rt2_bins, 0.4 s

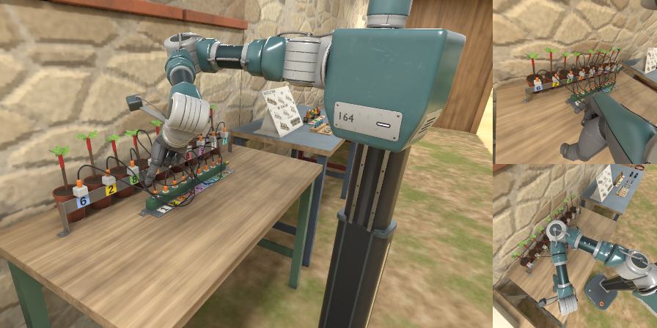R 362 -376 254, 32 -24 -92, -58 -82 1, 42, tips 15 8 124, 15 85 125, 6 43 74, -10 40 66, -22 39 59. Base. Camera 689 250 558, -68 -64 -37, -70 71 6

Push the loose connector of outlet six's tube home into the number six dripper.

0 124 143 129 125 123 130 144 128 128 128 128 128 128 128 128 128 128 128 128 128 128 128 128 128 128
